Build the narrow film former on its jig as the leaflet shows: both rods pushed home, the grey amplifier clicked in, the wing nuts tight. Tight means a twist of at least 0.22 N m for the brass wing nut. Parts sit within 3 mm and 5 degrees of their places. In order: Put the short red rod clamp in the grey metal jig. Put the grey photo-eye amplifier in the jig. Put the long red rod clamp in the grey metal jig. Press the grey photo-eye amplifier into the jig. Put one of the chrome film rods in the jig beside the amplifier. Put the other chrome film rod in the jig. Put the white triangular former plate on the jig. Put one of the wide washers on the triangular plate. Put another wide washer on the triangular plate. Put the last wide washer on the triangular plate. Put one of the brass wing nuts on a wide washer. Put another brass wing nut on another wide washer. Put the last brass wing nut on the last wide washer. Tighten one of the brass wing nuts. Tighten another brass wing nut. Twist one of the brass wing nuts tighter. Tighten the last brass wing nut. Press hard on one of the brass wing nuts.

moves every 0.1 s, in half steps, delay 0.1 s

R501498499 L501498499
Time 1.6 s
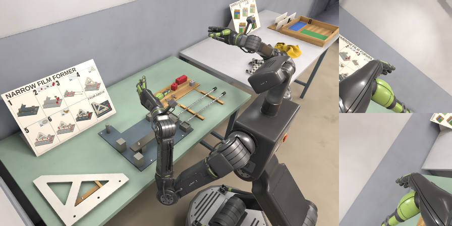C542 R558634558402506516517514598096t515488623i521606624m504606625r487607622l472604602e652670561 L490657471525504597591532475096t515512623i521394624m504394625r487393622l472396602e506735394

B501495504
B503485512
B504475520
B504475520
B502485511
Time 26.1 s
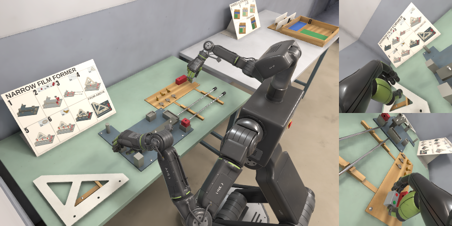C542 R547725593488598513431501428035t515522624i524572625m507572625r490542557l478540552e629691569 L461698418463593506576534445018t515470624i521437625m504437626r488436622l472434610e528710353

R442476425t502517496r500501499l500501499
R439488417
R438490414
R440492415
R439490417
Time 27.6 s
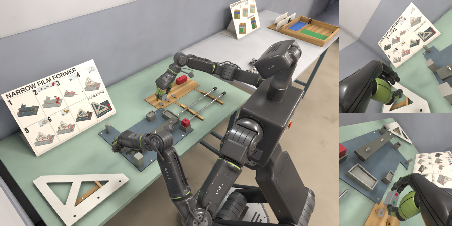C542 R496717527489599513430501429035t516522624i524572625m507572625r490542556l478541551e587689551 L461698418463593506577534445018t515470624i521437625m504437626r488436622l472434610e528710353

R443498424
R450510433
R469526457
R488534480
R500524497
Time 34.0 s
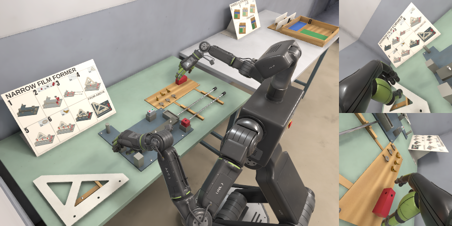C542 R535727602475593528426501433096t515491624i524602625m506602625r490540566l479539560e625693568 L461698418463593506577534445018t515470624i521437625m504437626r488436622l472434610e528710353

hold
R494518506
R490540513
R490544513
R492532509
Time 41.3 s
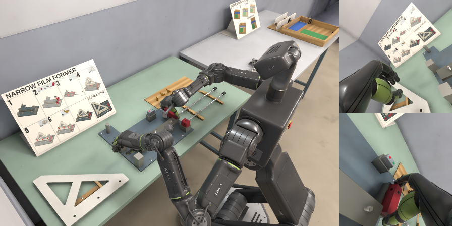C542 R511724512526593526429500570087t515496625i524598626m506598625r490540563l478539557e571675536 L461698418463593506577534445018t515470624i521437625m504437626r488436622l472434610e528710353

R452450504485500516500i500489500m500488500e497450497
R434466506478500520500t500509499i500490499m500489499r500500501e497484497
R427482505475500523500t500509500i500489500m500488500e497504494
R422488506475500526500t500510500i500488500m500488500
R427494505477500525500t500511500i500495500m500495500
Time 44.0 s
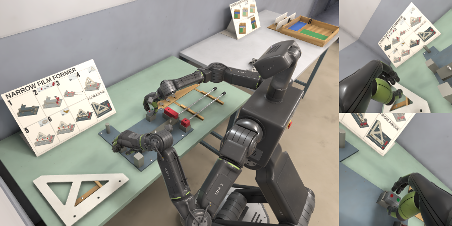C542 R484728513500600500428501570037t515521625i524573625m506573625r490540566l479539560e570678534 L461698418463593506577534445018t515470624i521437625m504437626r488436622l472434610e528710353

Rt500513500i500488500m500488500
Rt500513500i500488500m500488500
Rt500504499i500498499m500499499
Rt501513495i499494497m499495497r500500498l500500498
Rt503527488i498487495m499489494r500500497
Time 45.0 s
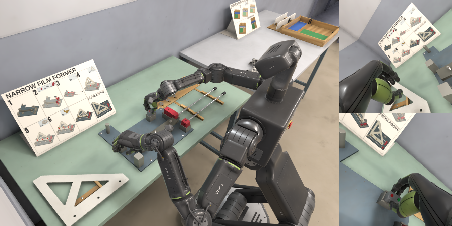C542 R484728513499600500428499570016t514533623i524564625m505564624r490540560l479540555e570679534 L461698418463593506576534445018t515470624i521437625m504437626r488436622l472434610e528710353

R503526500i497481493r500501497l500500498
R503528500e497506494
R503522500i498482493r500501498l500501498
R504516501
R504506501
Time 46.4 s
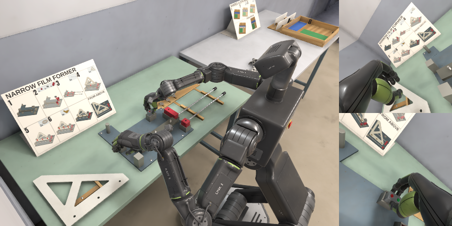C542 R484728513501600500429501570016t515533623i524564625m505564624r490543556l478542551e570677534 L461698418463593506577534445018t515470624i521437625m504437626r488436622l472434610e528710353

hold
hold
Rt502518493i498491497m501491496
Rt499500500i500499500m500499500
Rt500498500i500502500m499502500
Rt500496500i500504500m499504500
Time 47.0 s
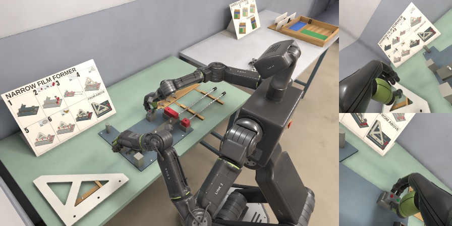C542 R484727513500600500428500570021t514530624i524566625m505566625r490543556l478542551e570677534 L461698418463593506577534445018t515470624i521437625m504437626r488436622l472434610e528710353

Rt500492500i500508500m500508500r500499502l500499501
Rt501492500i500507500m501507500r500496504l500499503
Ri500502500m501502500r500499505
Rr500499503l501498506
R503484500m501499500r500501504l501500503
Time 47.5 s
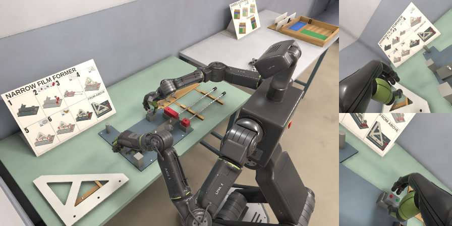C542 R484727513500600500428501570034t515522624i524571625m505571625r490541561l478540555e570677534 L461698418463593506577534445018t515470624i521437625m504437626r488436622l472434610e528710353

R503454500l500500503
R503436500r500501503l500500502
R504436501r500500502
R504454501
R503476500r500499501l501500501
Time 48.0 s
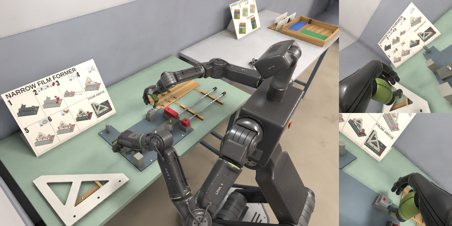C542 R484714513500600500429500570034t515522624i524571625m506571625r490541565l478539559e569671534 L461698418463593506576534445018t515470624i521437625m504437626r488436622l472434610e528710353

Rr500499501
hold
hold
Ri500501500r500500501 B496499496
B484496484
B469493469
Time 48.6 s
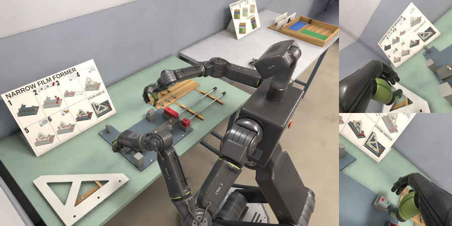C542 R485714513501600499429501571034t515522624i524571625m506571625r490540566l479539559e573670533 L461699419463593506576534445018t515470624i521437625m504437626r488436622l472434610e529710353

B460492460
B462492462
B473494474
hold
R487510507500500497500
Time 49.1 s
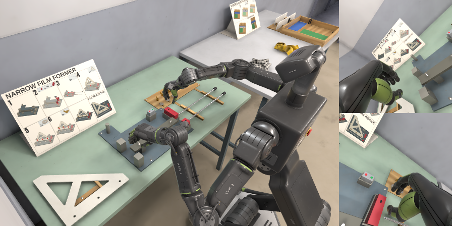C542 R512712519499600500438500578035t515522624i524572625m506571625r490540566l479539559e597671529 L477697427463592511569535436018t515470624i521437625m504437626r488436622l472434610e534710355

hold
R499500504
hold
hold
hold
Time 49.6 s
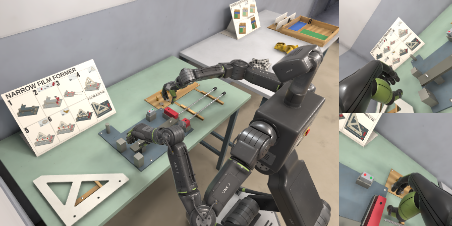C542 R509713520501600500438501578035t515522624i524572625m506571625r490540566l479539559e597670530 L475698428464593510569534436018t515470624i521437625m504437626r488436622l472434610e534710355

hold
hold
hold
R520500514496500504500 L518504522501502499500
R539502529492498509500t500507499i499497499m500497499r500500499l500500499 L532512547503502497500
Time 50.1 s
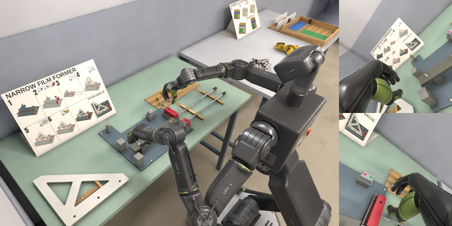C542 R510714520501600500438501578035t515522624i524572625m506571625r490540566l479539559e598671532 L475699429464593510569534436018t515470624i521437625m504437626r488436622l472434610e533710356

R553504545489498512500t500502500i500498500m500498500r500499500l500499500 L543518574503502494500
R559506551486498514500t501509499i499496500m500496499r500500499l500500499 L545522589504504493500
R565508554485498516500t500499501i500500501m500500501r500500501l500500501 L542522598506504494500
R566510552485498516500t500507499i499497499m500496499r500501499l500500499e593524561 L541518599506504494500e456502563
R568508553485498516500t499496501i500501500m500501501r500500501l500500501e600522554 L545514598507504493500e461524584
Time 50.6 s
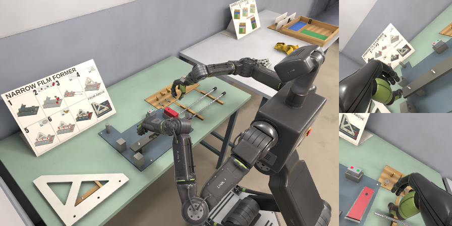C542 R524716532488599488436501577026t516528624i523569625m506568625r490540566l479539559e619678549 L485705450469594514569532436018t515470624i521437625m504437626r488436622l472434610e524706365

R568508556485498516500e604524547 L551510598507504493500e470536598
R569510558483498517500e606526537 L559506595506504494500e479538607
R568510556483498517500 L564502589507502496500
R571510556485496516500 L570500586507502496500
R569508555486496517500 L571500582506502494500
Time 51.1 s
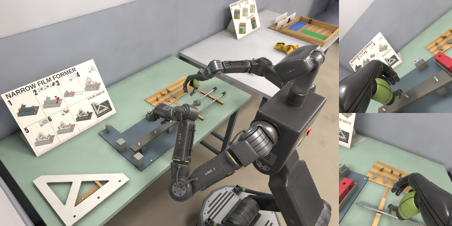C542 R543719548472592473434502575029t515525624i523569625m506569625r490540567l479539560e648684558 L502707478476595521570532436018t515470624i521437625m504437626r488436622l472434610e519715393

R568510556485498519500 L571500582506502494500
R566512555483498517500 L571500582507502493500
R566512555485498516500e590498495 L567500586507504493500
R566510555485498516500 L563502588507504493500
R566510555483498517500 L556506586506502494500
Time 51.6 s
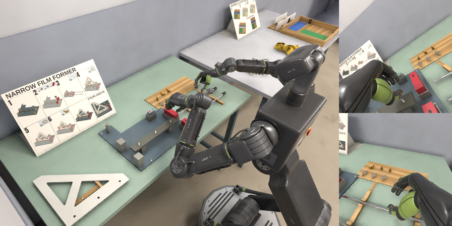C542 R560722562459582460432502573029t515525624i523569625m506569625r490540567l479539560e674686558 L520708502482595527570531436018t515470624i521437625m504437626r488436622l472434610e523720420

R565510554483496517500 L554512585503502494500
R565512554485496516500 L552522582498502493500
R565510554485498516500 L547530578494500492500e521484562
R564512552485498516500 L541538570488500492500e498462551
R561514549486498517500 L538546564486502492500e500462550
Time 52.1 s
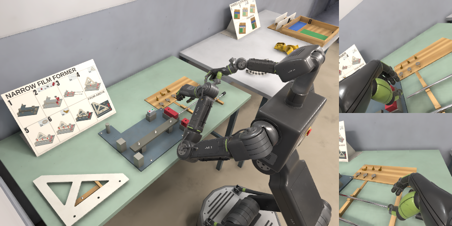C542 R578725577448568448430501571029t515525624i523569625m506569625r490540567l479539560e689687553 L534715524489597523571524434018t515470624i521437625m504437626r488436622l472434610e529716439

R553520543488498516500 L534554560484502490500e518482550
R548524540490498513500 L534556557483500489500e535492553
R538530530495498509500 L534556557481500491500
R529534522494498506500 L533554556481502491500
R519536515 L528548543484502493500e531482543
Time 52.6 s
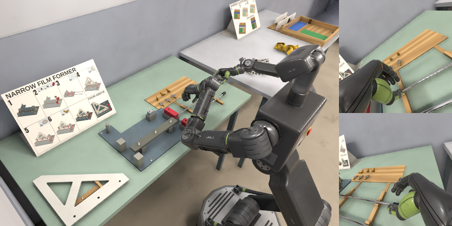C542 R589732587443558442429500570029t515525624i523569625m506569625r490540567l479539560e691693550 L543731540497600505572506431018t515470624i521437625m504437626r488436622l472434610e538713453

R510532510 L522536532489500495500e515474534
R504516501 L509518517e506482520
hold
R500496497
L501498496500500500500
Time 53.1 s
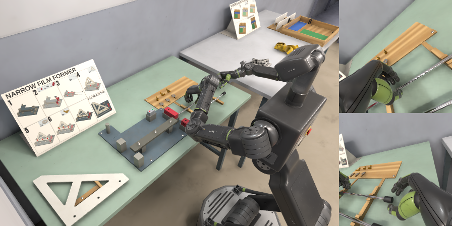C542 R591737589443557441429500570029t515525624i523569625m506569625r490540567l479539560e690695550 L546736545500600500572500431018t515470624i521437625m504437626r488436622l472434610e540709457

L500498497
hold
hold
R498496496 L498498496
R497496494 L496498496
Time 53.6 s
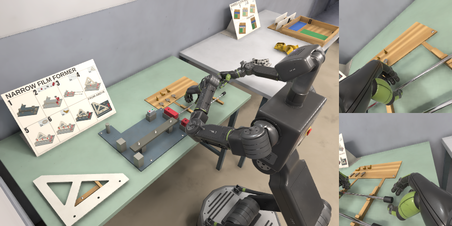C542 R591737589443557441429500570029t515525624i523569625m506569625r490540567l479539560e690695550 L546736544500600500572500431018t515470624i521437625m504437626r488436622l472434610e540709457

hold
hold
hold
R493504490 L501508496
R485510483 L503518494e494498497
R484512479 L504522493e491496497
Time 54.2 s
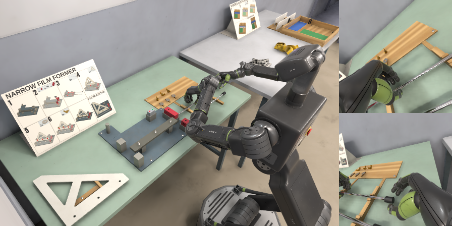C542 R589738587443557441429500570029t515525624i523569625m506569625r490540567l479539560e689696550 L546739544500600500572500431018t515470624i521437625m504437626r488436622l472434610e539710456

R487510485 L503516494500502503500e493494499
R493506490 L503510497
L501500499500500500500
hold
Rt500505500i500496500m500495500 L500498497t500495500i500504500m500506499r500505500l500506500
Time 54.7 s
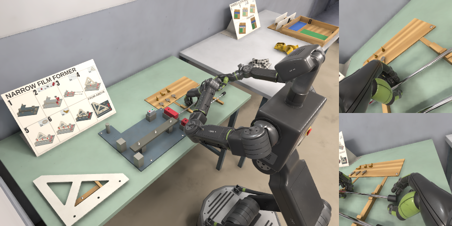C542 R587740585443557441429500570029t515525624i523569625m506569625r490540567l479539560e689697550 L546741544499600499572500430018t515470624i521437625m504437626r488436622l472434610e538709456

hold
Rm500495500 Lt500495500i500504500m500505500r500506500l500506500
R500496497t500504500i500496500m500495500 Lt500496500i500504500m500504500r500506500l500506500
Rm500495500 Lt500496500i500504500m500504500r500506500l500506500
Rt500503500i500496500m500495500 Lt500496500i500504500m500505500r500506500l501505499
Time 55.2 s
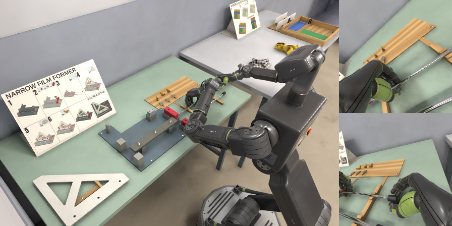C542 R587740585443557441429500570016t515531624i523563625m506561626r490540567l479539560e689697550 L546741544499600499572500431005t515464625i521443625m504444625r487444622l472444610e538709456

Rt500504500i500496500m500498499 Lt500501500i500505500m500505500r500500499
Rt500499500i500496500m500500499 Li500505500m500500499
Ri500496500 Lt500497499i500502500m500501499r500502499l500502500
Rt501508498i500498499m500495498r500500499l500500499 Lt502482494i499506497m500504498r500502499l500503500
Rt502523492i498491496m499489495r500500497l500500497 Lt504469487i499513493m501509496r501504499
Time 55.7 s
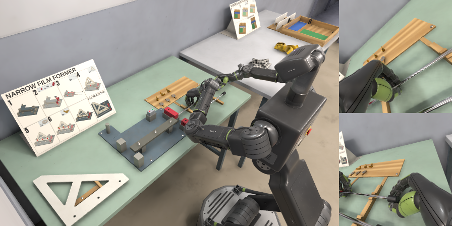C542 R587740585443557441429500570014t515531624i524559625m506560625r490540566l478539560e689697550 L546741544499600499572500430001t515463624i521447625m504447625r487445622l473449609e538709456

Rt503529489i498488495m499486494l501500497 Lt505462480i499519490m501512494r501506498
Ri498487495r500500497 Lr501506497
Rm500486493r500500497l501501497 Li499518491r501507497l500502499
Rt503526489i497486495m499485493r500500497 Lt505467482m500507496l501504499
Rr500500497 Lr501505498
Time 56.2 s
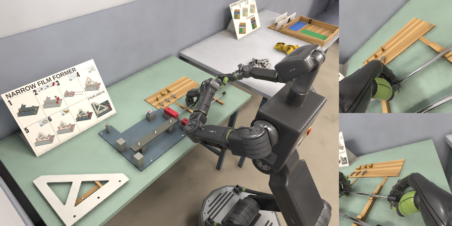C542 R587740585443557442429500570010t516535624i524559625m506560625r490540561l479540555e689697550 L546741544499600499571500430000t515458623i519449624m504451624r488447621l472448609e538709456

Rr500500497l500500498
R501494496 L500492497
R498480496t502525489r500501497l500500498 L497478497
R494464497 L493462499
R480460500 L477460501
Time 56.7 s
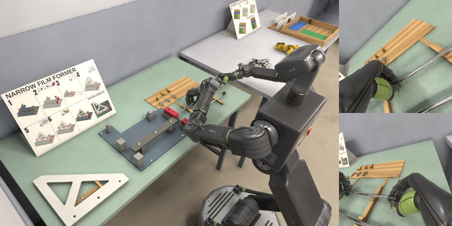C542 R587736585442557441429500570009t515535624i523560625m504560625r491541557l479540552e689695550 L546738544498600499571500430000t515459623i520449624m503451624r488447621l472449609e537708457

R466466501i498486494m501484492r499501499l500501499 L463468504
R459476502 L458478504
R465482502t502529487i498484493m501483491r499501499 L463484504t504467482i500515493m501506497l501504498
R479490499r500502499l500501499 L480490500
Ri497485494 L494494497
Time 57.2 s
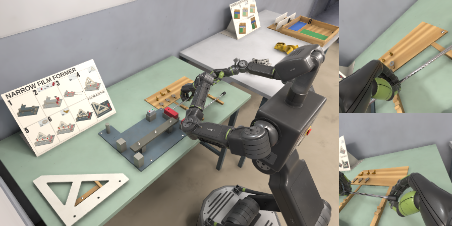C542 R578731587443557442429500570009t515535624i525558624m507560625r490543556l478542551e683695553 L537733545499600499571500430000t515459623i519450624m503451624r488447621l472448609e534704456

Rt502529487i496486495
Rt502528488i496487495m498484492
R500498494 L498498496
R494498489t501526489i498487495 L493498490
R487498482 L485496483
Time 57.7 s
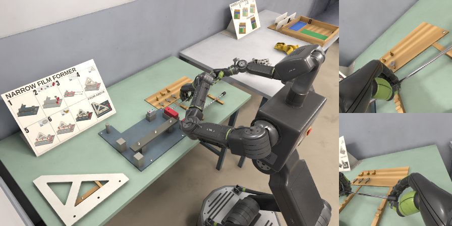C542 R578731586443557441429500570010t515535624i523559625m507560625r490543556l478542551e683695553 L537733544499600499571500430000t515459623i519450624m503451624r488448621l472448609e534705456

R482496478 L482496478
R481496476 L481496476
R475498471t501525489i497488495m498485492 L474496472m501505497l503505498
R468498464e486498506 L467496465
R467498463e486494506 L467494463
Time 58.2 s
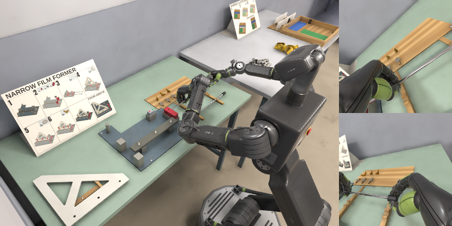C542 R570731579443557441429500570010t515535624i523559625m506560625r490543556l478542551e682695553 L529733537499600499571500430000t515458623i519449624m504451624r488447621l472448609e529706449

R471496467t502526489i498487495m499484492 L472494468
R484496479t502528488m499483491 L484492479
Ri498486495
hold
hold
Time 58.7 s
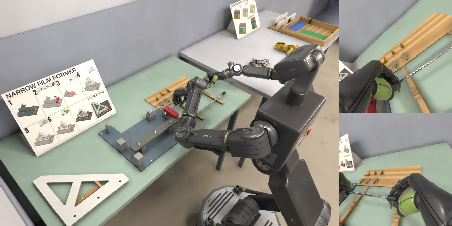C542 R567731576442557441429500570009t515535624i524559625m506559625r490543556l478542551e680694554 L526733534499600499571500430000t515458623i519449624m504451624r488447621l472448609e526707445

L500494497501496499500t503468483
Rt501527488i497488495m499484491
L500498497500498500500t501483493i500508497m500503499r500503499l501502499
Rt501526489 Lt500499500i500501500m500501500r500501500l500501500
Lt500502500i500498500m500498500r500498500l500498500
Rt502527488i498487495 Lt500504499i500496499m500496499r500495500l500496500
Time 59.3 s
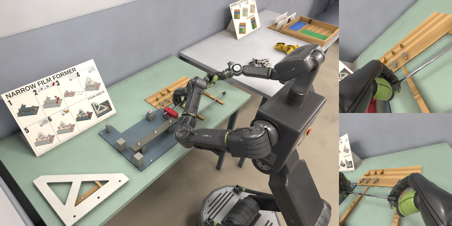C542 R567731576443557441429500570010t515535624i523559625m506559625r490543556l478542551e680694554 L526733534499600499571500430000t515460624i519448625m503450625r488446622l472448609e526707446

Lt500508499i500490500m500490500r500488501l498486500
Lt500510500i501489500m500489500r500491500l500487500
Lt500507501i501493501m501488500l501492500
Lt500502501i501498501m501495501r500500499
L500486497m500499501e494490503
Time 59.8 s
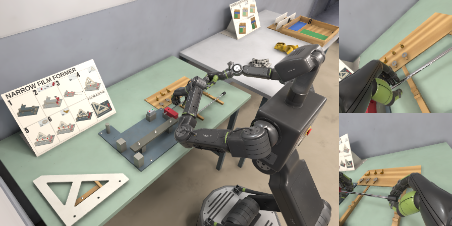C542 R567731575443557441429500570010t515535624i523559625m506559625r490543556l478542551e680694554 L526733534499600499572500431019t515470624i520436625m504436624r488436622l473434609e526707446

L500460497e490478507
L497436483503500503500e484474502
L493424461504498504500m500501500
R494498489 L486432434506496506500
R480498475 L478446413507496507500
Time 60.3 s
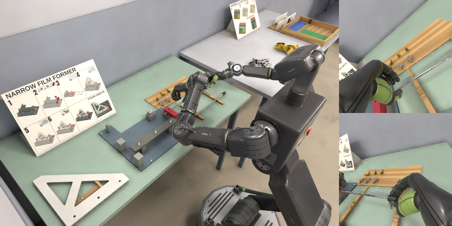C542 R567731575442557442429500570010t515535624i523559625m506559625r490543556l478542551e680695554 L525718527496600502573504432018t515470624i521437625m504437625r488436621l473434609e521702443

R467498463 L475458402506496508500
R462498459 L475462399507496510500
R461498457 L475464399507494510500
R459498456 L472464399506494508500e470492416
R458498454t501527488i498488495m499483491 L468466400506496508500e472486410
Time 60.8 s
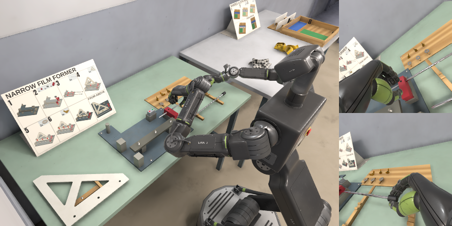C542 R558732566443557441429500570010t515535624i523559625m506559625r490543556l478542551e674694555 L518708504488599509575515435017t515470624i521437625m504437625r488436621l473434609e512702422

R459498456501500499500 L462472403504496507500
R458500454 L452476405503494508500
R458498454e462488508 L445478409503494508500
R458498454e461490507 L438484414500496508500
R459496456e460496504 L436488417499496507500
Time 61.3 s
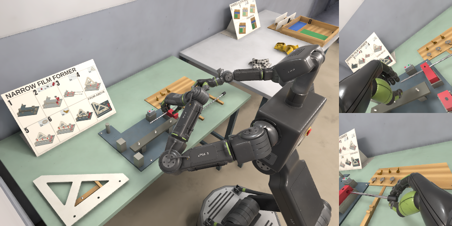C542 R545732553443558442429500570010t515534624i524558624m508559625r490543556l478542551e665692557 L504701477479597512576524440017t515470624i521437625m504437625r488436621l473434609e509698394

R461498457t501529487i498489496e460504501 L434490415497496506500
R461498457 L437490415499496507500
R461498457 L441492414499496507500
R461498457 L444492411499496507500
R465500458 L445492409499496507500
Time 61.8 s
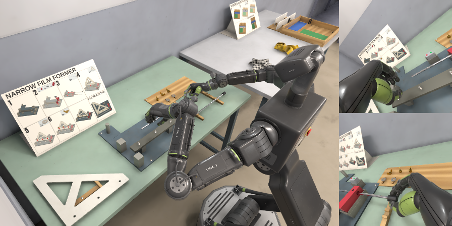C542 R534732542443558442429500570010t515534624i524558624m508559625r490543556l478542551e655696556 L487699454473596509576528442017t515470624i521437625m504437625r488436621l473434609e516684362

R467498463 L446492415499496507500
R469498465 L446490418499496507500e575336425
R470498468 L444488419499496507500
R471500470 L439488417500496508500
R474500470t502528488m497483490 L439490417499496507500
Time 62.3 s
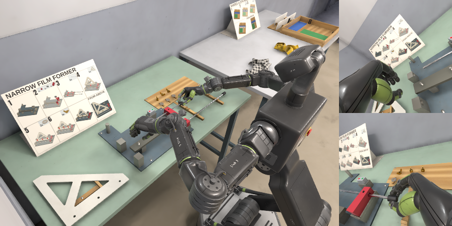C542 R525732533443558442429500570010t515534624i524559624m508559625r490543556l478542551e646702553 L471697432466594507576532444017t515470624i521437625m504437625r488436621l473434609e534649344

R475498471 L446490424499496507500
R478498474 L459492442499498507500
R484500479t502529487m500482490 L474494464
Rt502531486i498488496 L490496485
hold
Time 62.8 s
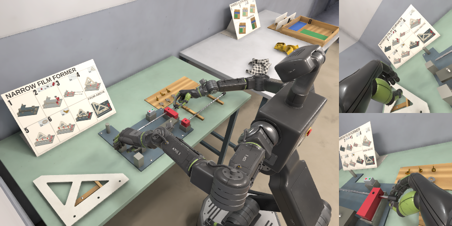C542 R520731527443558442429500570009t515534624i524559625m504559624r490543556l478542551e641704550 L461696418462592506576534445017t515470624i521437625m504437625r488436621l473434609e541642341

Ri497487495
hold
Rt502530486i497488495
hold
L504498504
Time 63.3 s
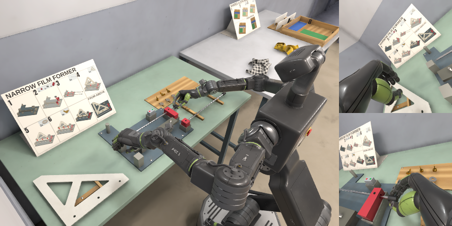C542 R520731527443557442429500570009t515535624i523559625m505559625r490543556l478542551e641704550 L461696418462592505576534445017t515470624i521437625m504437625r488436621l473434609e541642341

L506498506
hold
hold
R500502503
hold
